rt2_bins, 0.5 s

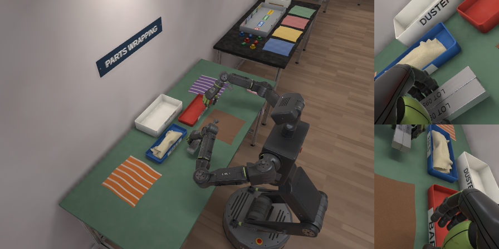R 577 -232 118, 0 1 -100, 42 91 1, 34, tips 15 22 124, 21 72 125, 4 71 125, -13 72 122, -28 74 110. L 513 78 63, 0 1 -100, -100 0 0, 42, tips 15 -22 124, 21 -79 125, 4 -79 125, -12 -79 122, -28 -75 109. Base. Camera -29 1042 1407, 37 -58 -73, -85 -52 -1

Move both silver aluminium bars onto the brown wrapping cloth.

0 128 128 128 128 128 128 165 128 128 128 128 128 128 128 128 128 128 128 128 128 128 128 128 128 128 128 128 128 183 128 128 128 128 128 128 128 128 128 128 128 128 128 128 128 124 114 128
